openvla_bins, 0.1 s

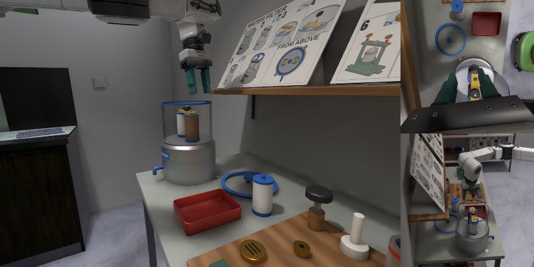R 0 -143 646, 15 98 9, -81 17 -57, 46. Camera 321, -3 -98 -22

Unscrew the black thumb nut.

118 131 141 136 144 135 123
